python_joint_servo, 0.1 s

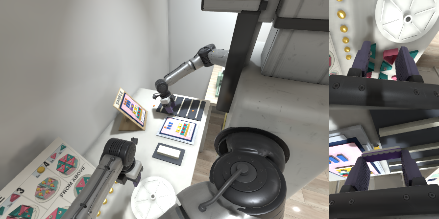R joints 63 57 -95 94 85 -81 36, 410 -360 56, -37 -3 -93, 6 -100 1, 55. L joints 71 52 -92 133 69 -85 -4, 354 193 183, 0 0 -100, -100 -6 0, 44. Torso joints 587. Base. Camera 111 383 763, 32 -67 -67, -92 -40 -4
right.servo_j([1.093, 0.988, -1.664, 1.648, 1.483, -1.419, 0.620])
right.gripper.move(0.055)
left.servo_j([1.234, 0.904, -1.613, 2.320, 1.209, -1.490, -0.074])
left.gripper.move(0.044)
torso.move(0.587)
base.move(0.000, 0.000, 0.000)

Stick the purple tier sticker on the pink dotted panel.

right.servo_j([1.084, 0.964, -1.691, 1.795, 1.453, -1.402, 0.794])
right.gripper.move(0.045)
